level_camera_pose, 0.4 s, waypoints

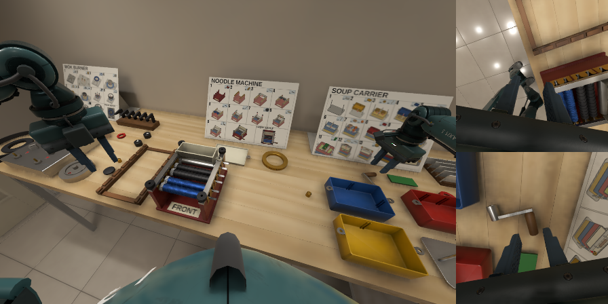R 581 430 397, -1 100 0, -7 0 100, 34. L -309 267 262, 0 100 0, 73 0 68, 36. Base. Head 0 42. Camera 490, 0 67 74, 100 0 0
R645607349499600500493500600034 L423567315500600500573500568036 B500500500 E500500

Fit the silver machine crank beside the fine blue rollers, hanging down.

R646619349499600500494500600034 L423567315500600500573500569036 E498498
